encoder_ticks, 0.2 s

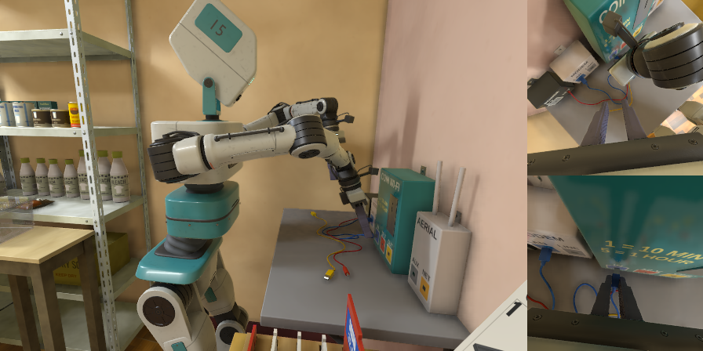R joints 102 -6 -116 67 -90 64 -104, 580 58 51, 37 -1 -93, -2 -100 0, 15. L joints 121 43 -104 101 109 -82 21, 483 167 221, 17 -12 -98, -59 -81 0, 28. Torso joints 365. Base. Camera 332 -804 416, -12 97 -20, 99 12 1
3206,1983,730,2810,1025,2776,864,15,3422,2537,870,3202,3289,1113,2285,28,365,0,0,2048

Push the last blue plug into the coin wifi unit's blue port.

3196,1977,727,2777,1016,2765,847,7,3421,2536,870,3201,3289,1113,2284,28,365,0,0,2048
